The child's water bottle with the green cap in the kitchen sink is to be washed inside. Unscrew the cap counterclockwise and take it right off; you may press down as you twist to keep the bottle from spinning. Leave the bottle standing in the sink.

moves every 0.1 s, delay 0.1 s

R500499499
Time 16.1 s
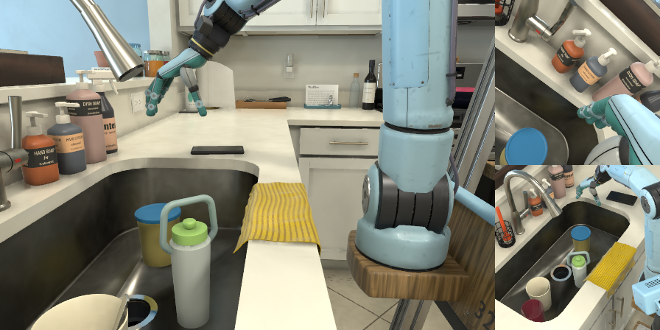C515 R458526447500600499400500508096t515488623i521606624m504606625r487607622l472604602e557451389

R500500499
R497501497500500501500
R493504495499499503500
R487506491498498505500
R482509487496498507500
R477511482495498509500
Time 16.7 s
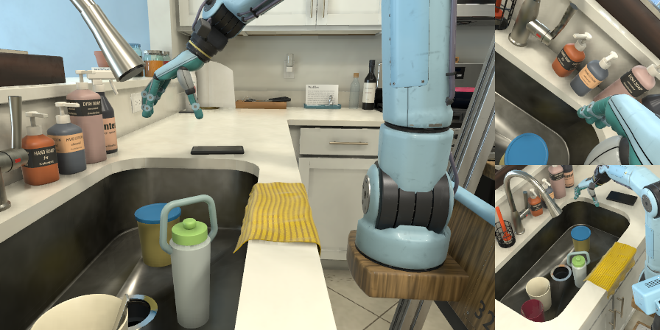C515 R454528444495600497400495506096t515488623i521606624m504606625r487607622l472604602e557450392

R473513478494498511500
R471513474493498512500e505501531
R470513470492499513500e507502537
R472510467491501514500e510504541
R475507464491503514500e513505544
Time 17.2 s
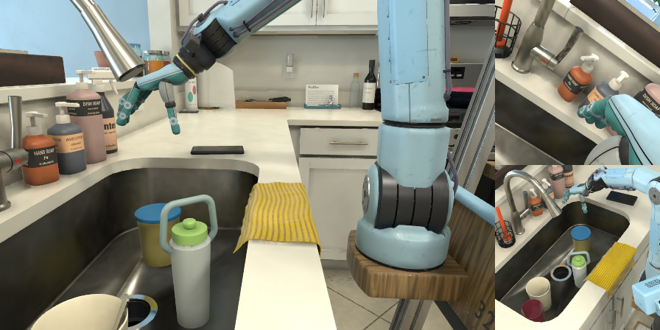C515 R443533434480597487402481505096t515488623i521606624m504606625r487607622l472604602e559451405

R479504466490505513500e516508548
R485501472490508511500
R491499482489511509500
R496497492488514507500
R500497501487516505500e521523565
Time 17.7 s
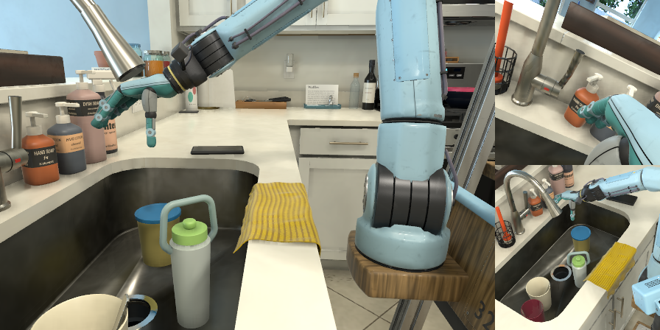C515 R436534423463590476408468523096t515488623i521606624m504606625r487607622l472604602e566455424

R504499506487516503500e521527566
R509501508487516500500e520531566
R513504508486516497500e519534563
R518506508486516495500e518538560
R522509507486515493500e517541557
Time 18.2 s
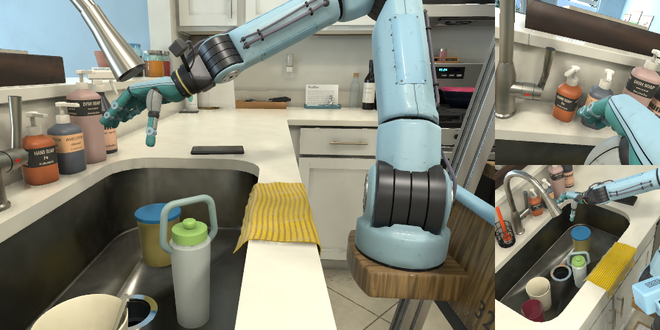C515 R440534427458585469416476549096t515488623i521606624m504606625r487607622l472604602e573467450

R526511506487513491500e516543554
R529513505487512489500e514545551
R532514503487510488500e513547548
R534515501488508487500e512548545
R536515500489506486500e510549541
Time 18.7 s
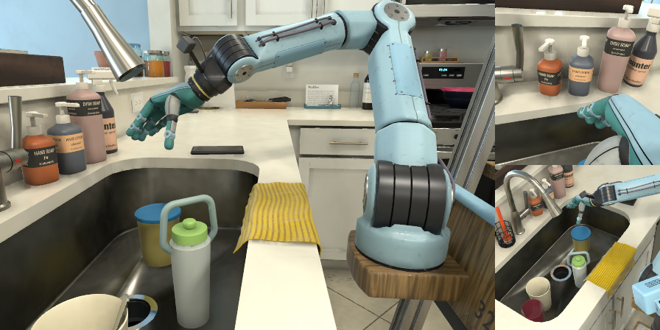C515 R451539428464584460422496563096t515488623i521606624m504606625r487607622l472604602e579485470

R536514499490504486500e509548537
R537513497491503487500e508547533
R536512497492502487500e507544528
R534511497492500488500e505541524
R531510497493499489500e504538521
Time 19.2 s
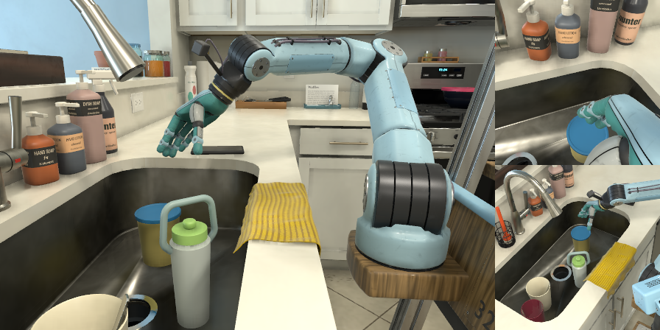C515 R466545428477584451427518566096t515488623i521606624m504606625r487607622l472604602e583503483

R528509497494499490500e503534518
R525508497496499491500e502529514
R521506497497499493500e501525511
R517504498497498494500e501521509
R512503498e501515506
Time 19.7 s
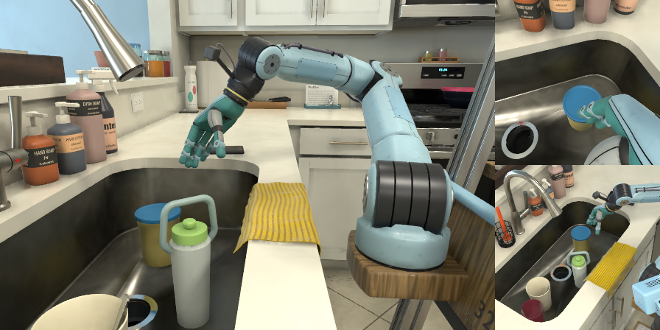C515 R476548427487583445429530563096t515488623i521606624m504606625r487607622l472604602e584515489

R508502499e500509503
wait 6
R500499498
hold
hold
hold
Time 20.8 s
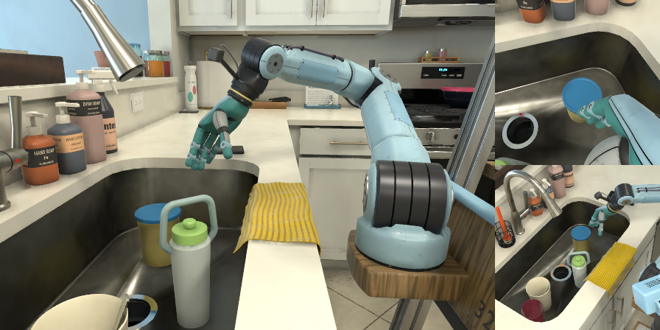C515 R478548427489582444429533562096t515488623i521606624m504606625r487607622l472604602e584517490

R498499487505500499500t500501500i500499500m500499500r500499500l500499500
R496498474509501497500t500504501i500496501m500495500r500496500l500497502
R494498458514501496500t500507501i500493501m500492500r500492500l500495503e465444477
R492499448517501496500t500510501i500491501m500490500r500490500l500493504e454433467
R491501440520501495500t500507500m500489500r500489500l501493503e444425455
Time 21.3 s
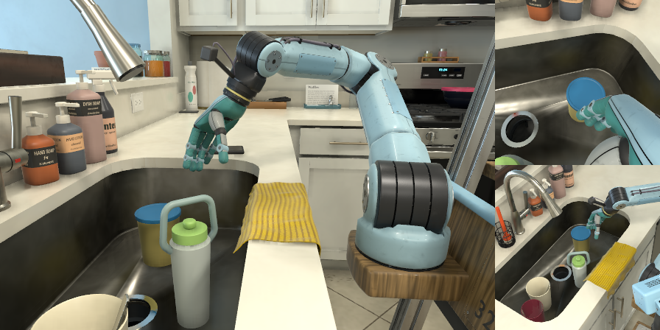C515 R476548417492589455430527566089t515495624i521598625m504599625r488599622l472599605e575502484

R491503437522501495500t500505500i500495500m500495500r500495500l500497502e439421441
R491508440522501495500t500505500i500496500m500495500r500496500l500497501
R492513446522500495500i500496500m500498500r500498500l500497501
R494522457520500495500t500510501m500497500
R496529467519500496500t500501500i500500499m500499500
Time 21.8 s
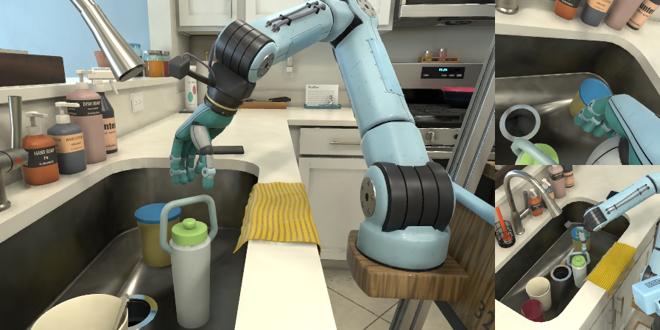C515 R473554394499599486432510573070t515505625i521591626m504591625r488592622l473589609e552473457

R497534479515501497500i500499500
R499536487511501498500e469478450
R500535494
R500531497503500499500
R500525499
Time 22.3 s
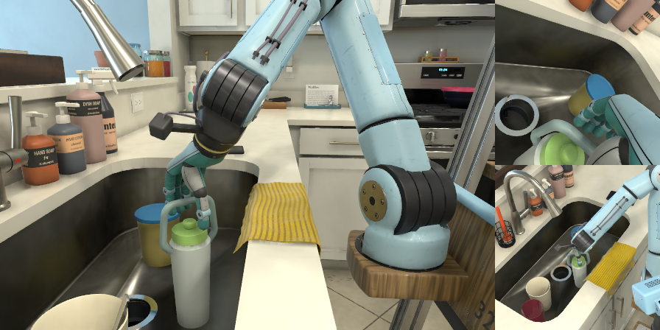C515 R473568390502600498433502574072t515503624i521590626m504590625r488591622l473589609e540464438

R500518499
hold
hold
R501501499
hold
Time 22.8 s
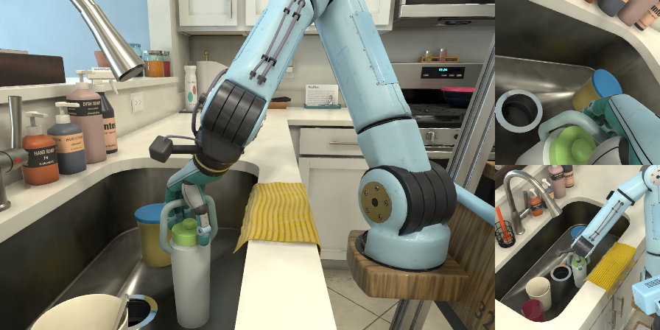C515 R473572390502600498433502574072t515503624i521590626m504590625r488591622l473589609e537464436

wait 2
Re496504506
Re489511516
Re483519525
Re479524529
Re478527530
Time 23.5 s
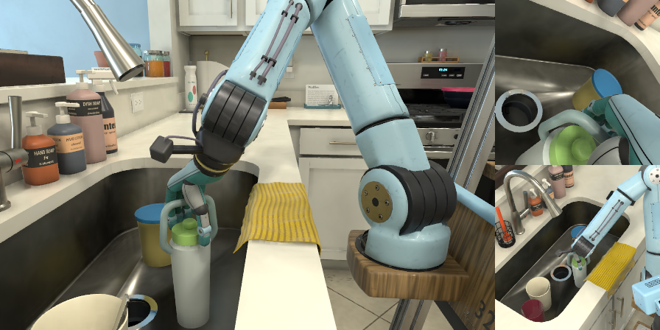C515 R473572390502600498433502574072t515503624i521590626m504590625r488591622l473589609e533469442

Re477529529
Rt500503500i500498500m500497500r500497500l499499500e479527525
R500500500t500507500i500495500m500494500r500494500l499495500
Rt500510500i500491500m500491500r500491500l499493500
Rt500511500i500489500m500489500r500490500l500493499
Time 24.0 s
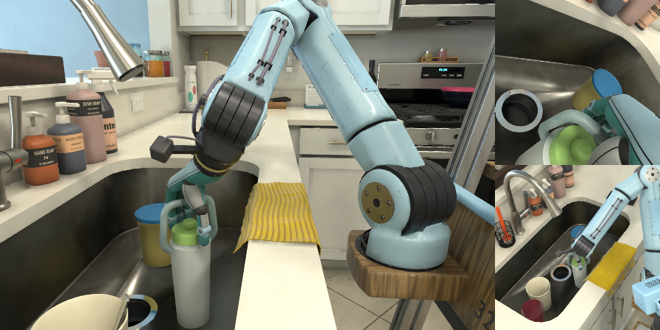C515 R473572390502600498433502574062t515509624i521585626m504585625r488586622l473583610e526477451

R500500499t500511500i500489500m500489500r500489500l500497499
Rt500512499i500496499m500498499r500497500
Rt502530494i500489498m500495498l500501500
Rt504546486i499481496m500491497r500502500
Ri499477496m500487497
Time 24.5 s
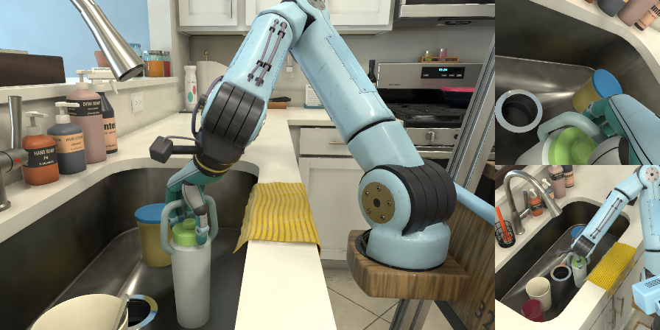C515 R473572390502600498433502574055t515514624i521583625m504584625r488579622l473581609e526477451

Rt504543486i499472495m501482496r500498500l500499500
Rm501481496r500496500l500497500
Rt503542486
hold
Rr500494499l500499500
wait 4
R500498502500498500500
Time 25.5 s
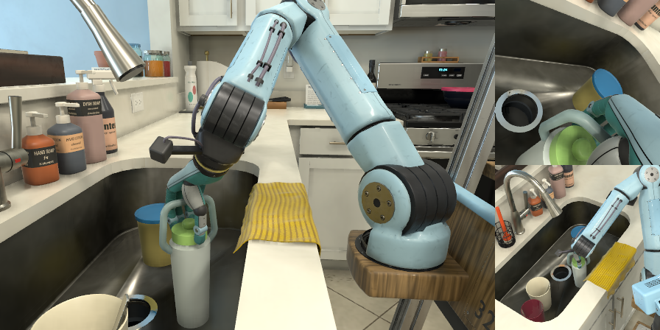C515 R473572390502600498433503574053t516515624i521583625m504583625r487575622l472578609e526477451

R499496510500494500500
R497494519500490500500e521513529
R497492527500485500500e530521540
R497492532500482501500e538527547
R498491537500479501500e546533550
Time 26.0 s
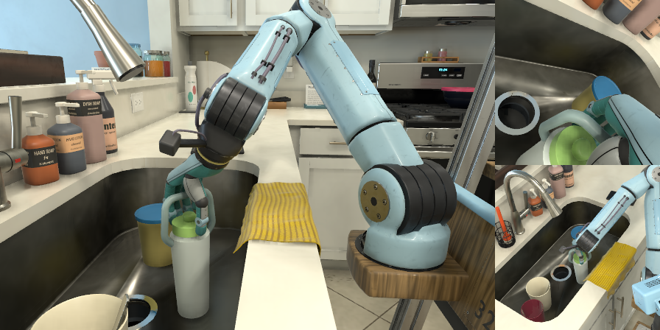C515 R471570399502600498421503561053t516515624i521582625m504583625r487575622l472578609e534483462

R499491539500477501500e552538551
R501490542501476501500e557545551
R503491543500474501500
R506491544500473501500
R509491544500472501500e562563540
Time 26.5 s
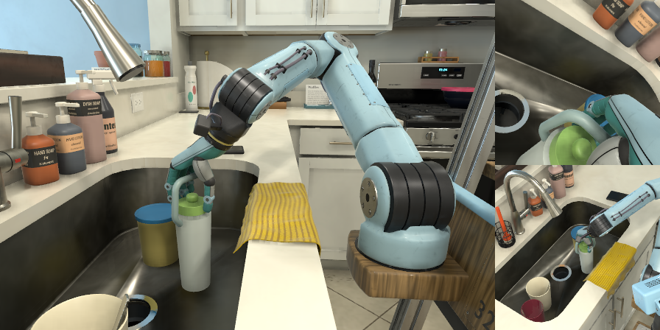C515 R472567414502600499406503534053t516515624i521582625m504583625r487575622l472578609e556501482

R512492544501472500500e558569537
R515494543500471500500t502544485
R518497542500471500500
R520498540500471501500
R522499539500472501500e545561510
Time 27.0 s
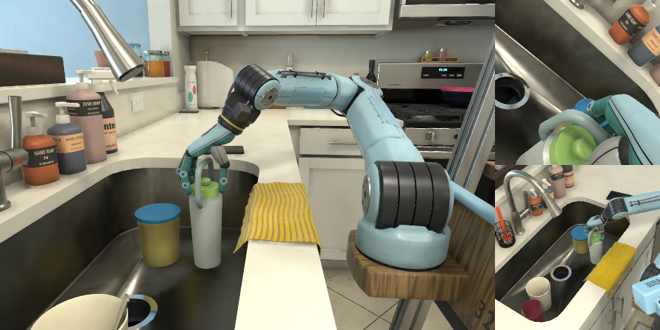C515 R477565432503600500400502495053t515515624i521582625m504583625r487575622l472578609e578527494

R524499536500473500500e536556506
R525499533500474500500e530551503
R526499531500475500500e527546501
R526499528500477500500e522539499
R525499524500479500500e516537499
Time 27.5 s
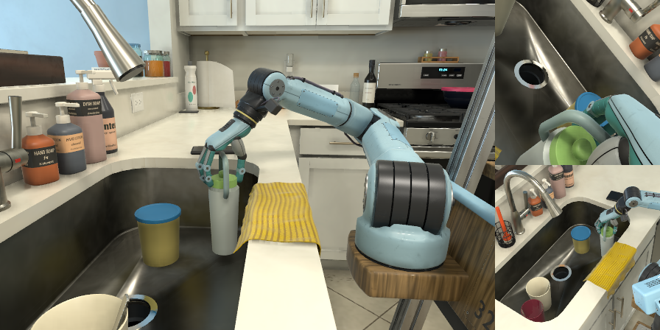C515 R487565446502600500408502461053t515515624i521582625m504583625r487575622l472578609e591548496

R523499521500481500500e506540500
R519499516500485500500e499539501
R513499510e497526501
Re497513500
hold
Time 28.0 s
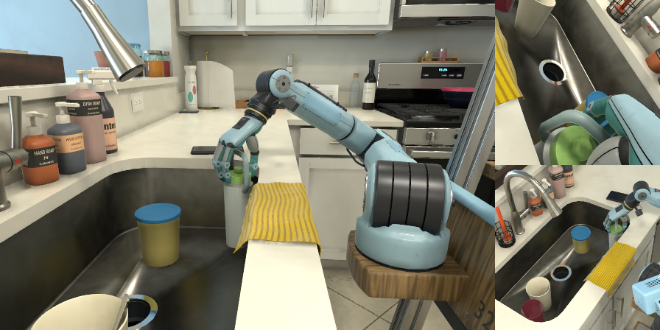C515 R494565452501600500417501444053t515515624i521582625m504583625r487575622l472578609e592560496

hold
hold
R505499499501493500500
R509499498500486500500
R511499498500480500500
R510499498500477500500e486513502
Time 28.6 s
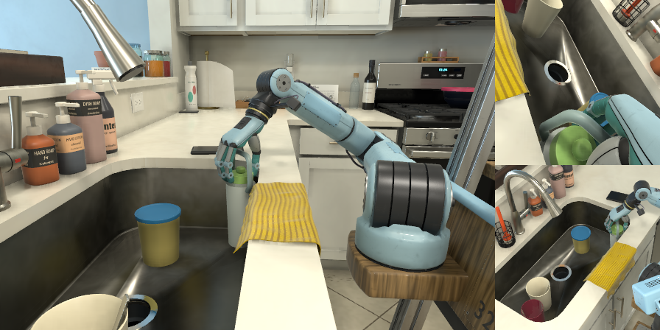C515 R496565452502600501422502437053t515515624i521582625m504583625r487575622l472578609e591562496

R507499499500476500500e482512503
R505499499500475500500e479513504
R505500499500474499500t500543485i500471494r502496499
R505500499500473499500
R504500499500473498500t497541486i501469494m504481496
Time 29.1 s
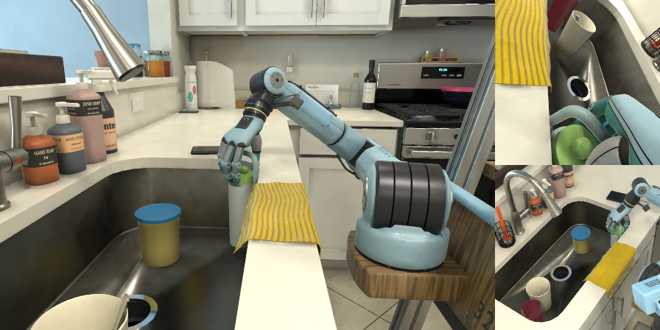C515 R497564452500600501446501416053t518517624i519584625m502584625r487575621l472578609e583567497

R503500499501473499500r502495499e479495503
R503500498501474499500e487488503
R503500498501476499500e490480502
R501500499500483499500t501544485i499473494m501482496
Rt503543486i499475495m501483497r500495499
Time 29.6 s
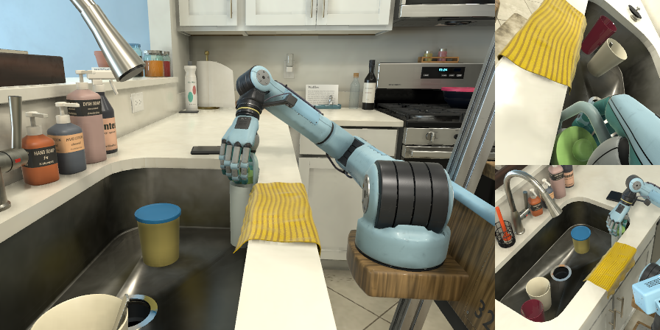C515 R498565452500600502479502402053t512514624i521581625m505583625r488576621l472578609e578563498

R501499499
R501499499t504542487
hold
hold
R494499496500504500500t505541487i499476495
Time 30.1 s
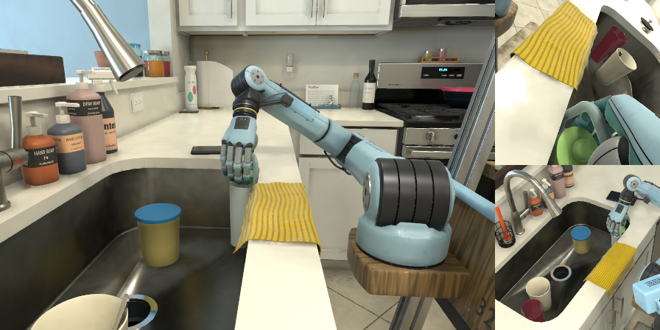C515 R498565453501600501482501402053t512514624i521581625m505583625r487576621l472578609e577562498

R487499494500509500500
R481499491501514500500
R477499490501518500500t506541487m500484496r501496500
R474499487500521500500e496491501
R473499485500523501500
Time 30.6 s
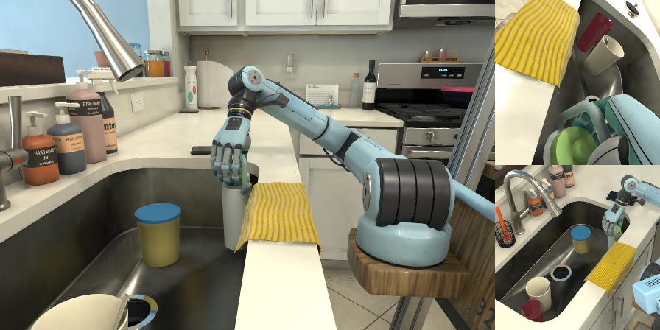C515 R491565450502600502464502407053t514514624i522582625m505583625r488576622l472578609e576558498

R472499481500524501500
R472499478500526501500t504542487r500495499
R472499475500527500500e495475500
R473499472500529501500e495471499
R475499468500529501500r500497499e493467498
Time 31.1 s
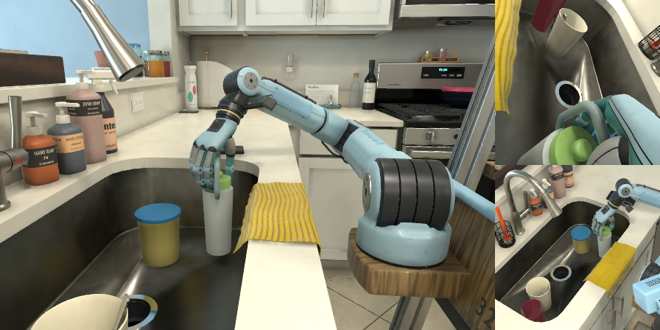C515 R479565441502600501434503425053t515514624i521582625m504583625r488575622l472578609e574550498

R477499464500530501500e491462497
R479499461500530501500e487456495
R481499458500530501500e483448492
R484499456501530501500e479441488
R486499454500530501500e474438484
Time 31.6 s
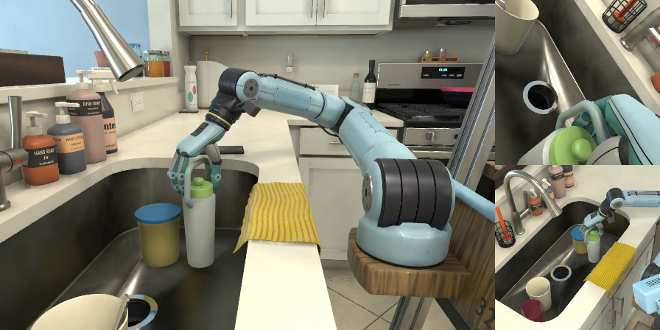C515 R471565426503600501409503458053t515514624i521582625m504583625r488575621l472578609e568531496

R489501452500529501500e467438480
R491502451500528501500e461439476
R493505451500527501500e455442472
R495507452500526501500e451446468
R497508454500524501500e449451464
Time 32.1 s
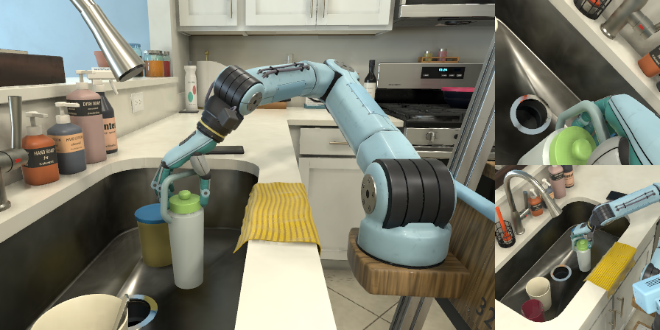C515 R467567405503600500400503499053t515514624i521582625m504583625r488575621l472578609e552507486

R499509456500522501500e449456462
R500510459500519501500e451462461
R501509464500516501500e456469462
R501508475500511500500
R501506486
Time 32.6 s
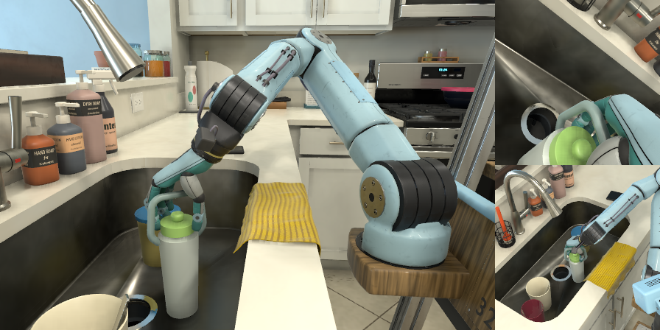C515 R467571391502600499402502522053t515514624i521582625m504583625r488575621l472578609e534493472

R500504494
R500503497
hold
hold
hold
Rt503533492i498482497m500488498
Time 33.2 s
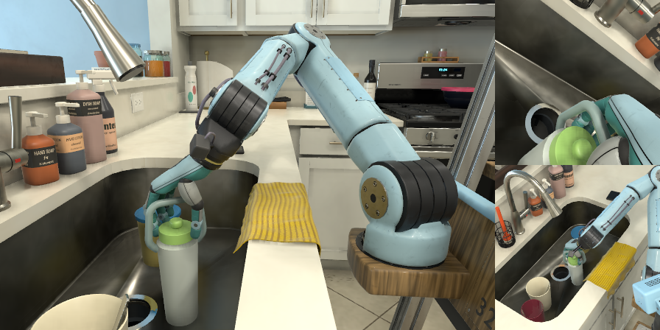C515 R467572390502600499403502523053t515514624i521581625m504583625r488575621l472578609e532492470

R500500499t501511499i499494500m500496500r500499500
Rt500499500i501500500m500501500r500501500
Ri501500500l500501500
Ri500501500r500501500l500502500
Rt500501500i500501500m500501500r500502500
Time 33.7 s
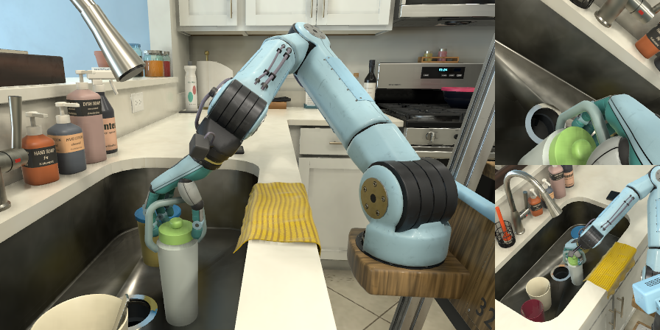C515 R467572390502600499403502523058t515511624i521584626m504584625r488576621l472579609e531492470

Rt500498500i500503500m500503500r500504500l500504500
R500499500500503500500t500494500i500507500m500507500r500509500l500508500
R500498500500516498500t500490500i500509500m500510500r500512500l500511499
R499497500499530497500t500492500i500508500r500510500l500510499
R499497500499541497500t500497500m500503500r500506500e478467457
R499497499500546499500i499500500m500499500
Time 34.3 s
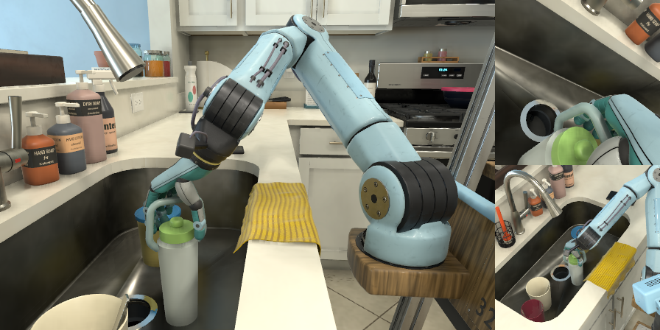C515 R467571391505600497415506553077t515502624i522594626m504594625r487590621l472593608e528486463

R500498499501549499500m500498500e474470450
R500498500501549500500t500501500i500497500m500497500
R500498500501549500500i500497500m500497500e477481456
R501498500501549500500
R501499500501549500500e478491465
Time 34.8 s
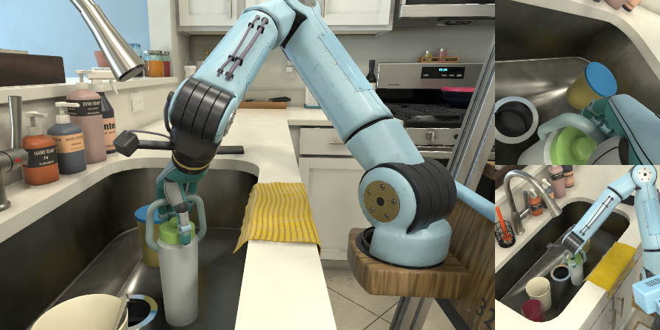C515 R467571391502600495461506592073t515503624i521591626m504591625r487590621l472593608e519476444

R501499500501547500500
R500499499501534500500
R500499499
hold
R501500500500503500500
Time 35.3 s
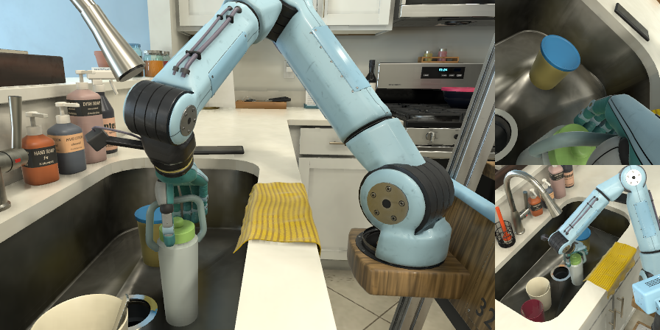C515 R467571391500600495503505600072t515503624i521590626m504590625r487590621l472593608e514474436

Re498503502
hold
R500499499
R500499499
Rt500502500i500499500m500498500r500498500l500496501
R500500501t500505500i500496500m500495500r500494500l500492501
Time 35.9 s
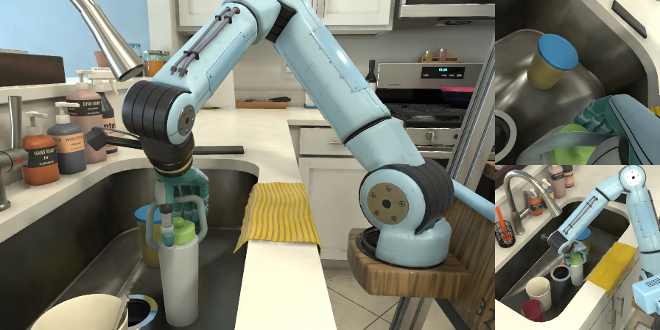C515 R467571391500600495504505600072t515503624i521590626m504590625r487590621l472592608e514475437

R499500502t500508500i500492500m500492500r500491500
Rt500510500i500490500m500490500r500490500l500494500
Rt500504500i500499500m500499500r500496500l500498500
Rt501518498i500492499m500496499r500498500l500497500
Rt502535493i500484498m500492498
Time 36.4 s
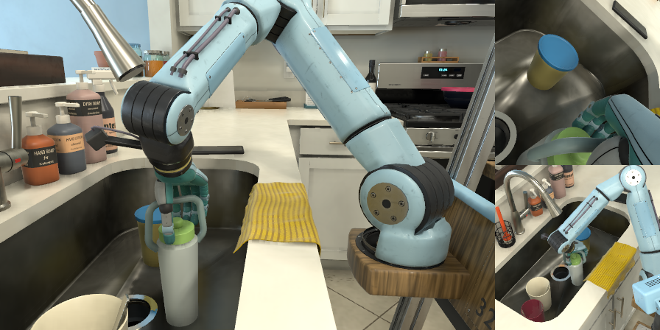C515 R466571392500600495504505600058t515511624i521584626m504584625r488580621l472583609e514475437

Rt503544487i499476496m500486497
R501500499i499476496l500497500
R501505499t503543486i499472495m501482497r500497500l501496500
R501511499500498500500r500496500
R501511500500488500500t502540488i500474496l501496500e497505506
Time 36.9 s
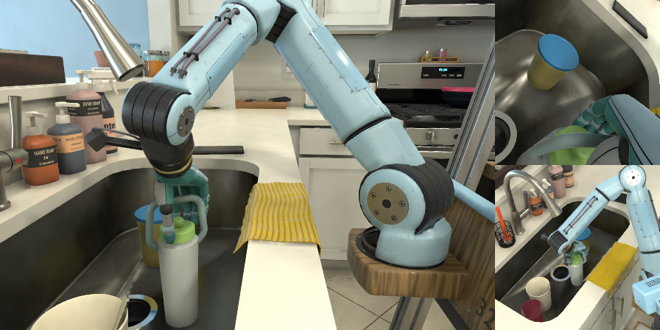C515 R467572391500600495503505600053t516514624i521582625m503583625r488577621l473580609e513475437

R501511500500477500500t502537490i500479497m501487498e502505512
R501510500500469499500t501532492i500482498m501489499e507506518
R501510500500465499500t501528494i499484498m501490499e510507522
R501510500499463499500t500526495i499486499m501491499e512509525
R501510500499462500500t500525495e514511529
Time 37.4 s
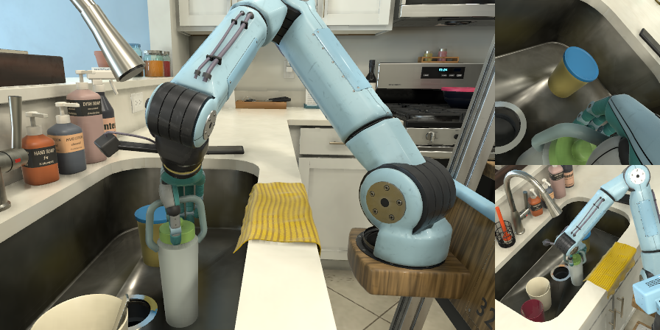C515 R467572391502600496466505594054t516513624i521582625m503582625r488576621l473577609e517476443

R501509500499462500500t501528495i500485499m501490499e515513531
R501509499500462500500t501532493i500483498e515516534
R501509499500462500500t502536491i500481497m501488498l500499500e516520536
R501508500500462500500t502537490i500480497e517523538
R501508500500462500500e518526540
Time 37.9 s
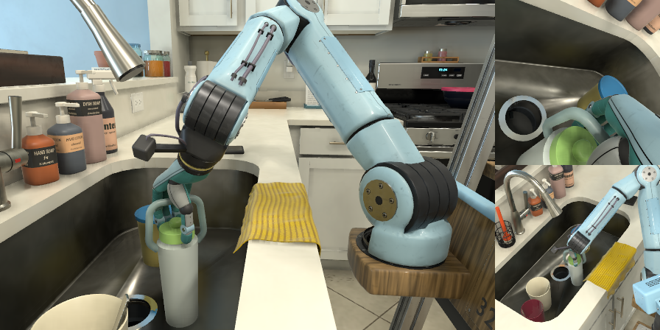C515 R467572391504600497424505565053t517513624i521581625m503582625r488576621l473577609e525481456

R501508500500462500500e518530541
R501509500500462500500t501537491i499481497l500501500e518533541
R501509500500464500500t501535492e517534539
R501508500500473500500t501534493i499483498m501489499
Rt501532493i500484498m501490499
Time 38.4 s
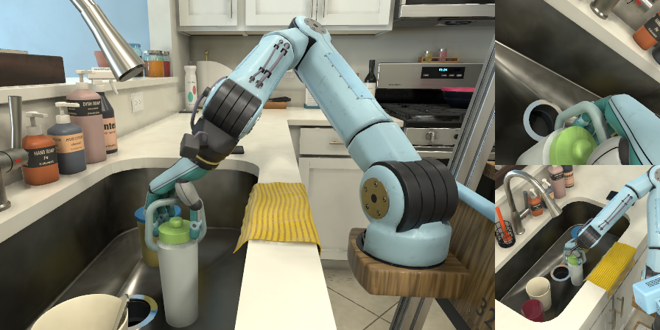C515 R467572391505600499403505522054t517513624i521581625m503582624r488576621l473577609e532491470

Rt501530494i500485498m501491499l500499500
Rt501529494
Ri499486498
Rt501530494i499485498
Rt501523496i499488499m500493499l500501500
R501503499t500508500i500496500m500497500l500501500
R501498499t500499500i501500500m500500501
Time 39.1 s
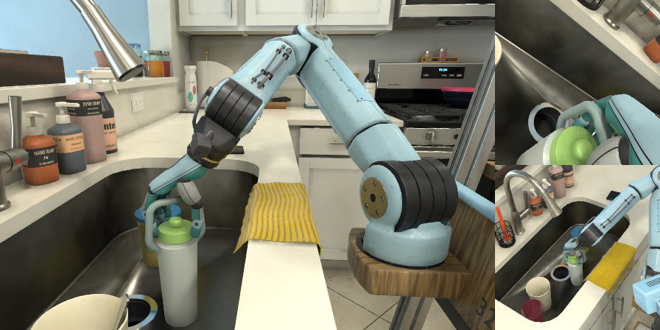C515 R467572391505600499401505516055t516512624i521582625m503582625r488576621l473577609e533493472

R501497499i500501500m500501500r500501500
R501497499t500499500i500501500r500502500l500501500
Ri500501500m500501500l500502500
R500498499500502500500t500498500i500503500m500503500r500504500l500504500
R500498500500514500500t500493500i500506500m501507500r500509500l500508500
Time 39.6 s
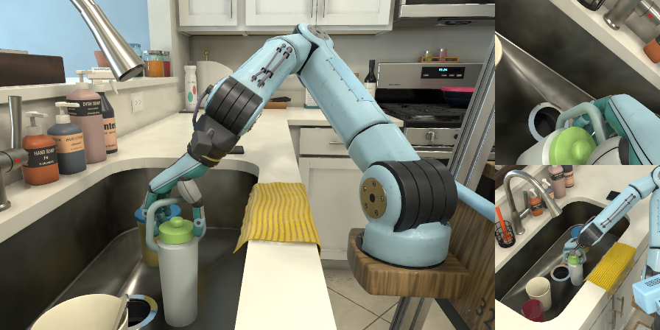C515 R467571391505600499402505517060t516510624i521584625m503585625r488578621l473579609e534492472

R499498500500528500500t499492500i500508500m501508500r500512500l500512500
R499498500500539500500t499494500i500505500e481466459
R500498499501544500500t499498500i500501500m500502500
R500498500501545500500m500499500r500502500l500502500e476468451
R500498500501546500500m500498500
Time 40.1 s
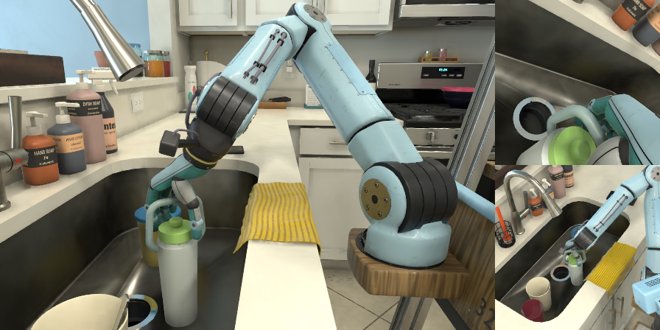C515 R467571391505600496421506560074t515503624i521590625m504592625r487590621l473592608e527480457

R500499500501546500500t500501500e477478455
R500499499501546500500
R500499499501546500500e477488462
R501499500501546500500
R501499500501546500500e479496473
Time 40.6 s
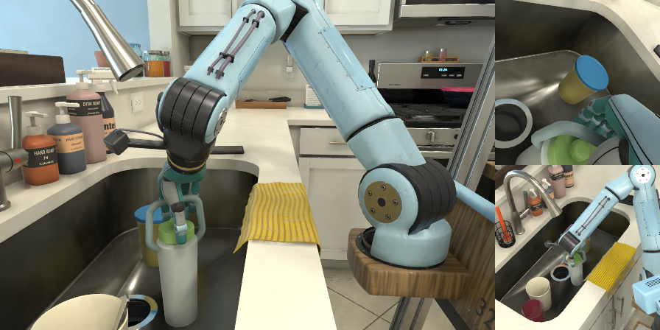C515 R467571392502600495473506596072t515503624i521590625m504590625r487591621l473591609e519473440

R501499500501543500500e484495473
R500499499501531500500
R500499499500518500500
hold
hold
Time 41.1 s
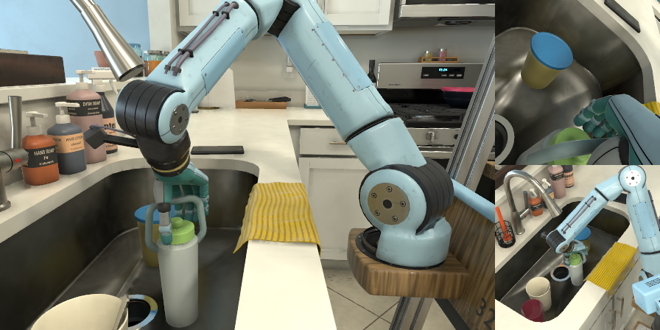C515 R467571392499600495513505599072t515503624i521590625m504590625r487591621l473591609e515472433

hold
hold
R500500498t500505500i500495500m500496500r500496500l500497500
R500500497t500509500i500492500m500493500r500493500l500493500
Rt500511500i500489500m500490500r500490500l499491500
Rt500505500i500494500m500494500r500495500l499493499
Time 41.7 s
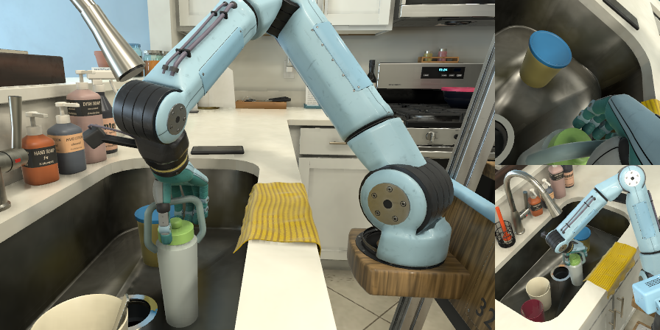C515 R466571391500600495513505599059t515510624i521583625m504584625r487584621l473583610e514472433

Rt500499500i499500500m500495500r500495500l499499499
R500499499t500517499i499492500m500497500r500496500l500499500
Rt502535493i499484498m500494499l501498500
R500500499t504548486i500476496m500490498l500496501
R501506499t503544486i500475495m500488497
